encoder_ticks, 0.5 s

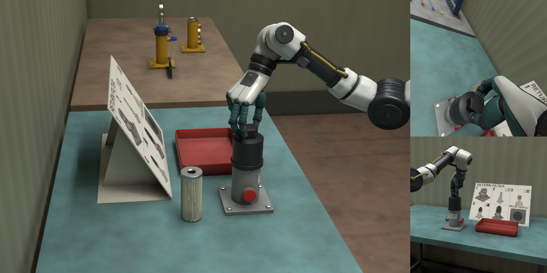R joints 49 21 75 47 -100 -45, 594 -309 210, -1 0 -100, 64 77 -1, 37, tips 15 19 124, 24 72 125, 6 71 125, -10 43 56, -22 42 51. Torso joints 382. Base. Camera 665 947 783, 2 -90 -43, -100 -4 2
2605,2288,2901,2583,907,1539,37,15,19,124,24,72,125,6,71,125,-10,43,56,-22,42,51,382,0,0,2048

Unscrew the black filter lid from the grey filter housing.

2807,2251,2531,2579,783,1068,23,16,32,122,23,65,124,6,65,124,-10,44,55,-22,42,51,382,0,0,2048
